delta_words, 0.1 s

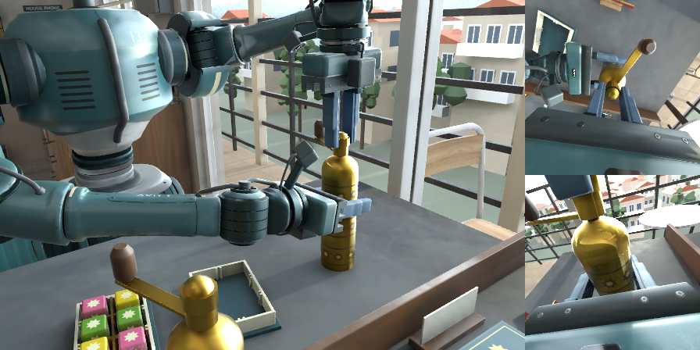R 124 272 584, 76 21 62, 63 -1 -77, 54. L 108 165 572, 0 100 1, 81 -1 58, 25. Base. Camera 382, -1 36 93, 100 4 0

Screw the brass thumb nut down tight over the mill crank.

R away 1 ccw 1 close 12 L right 0 cw 1 close 13 B500500500
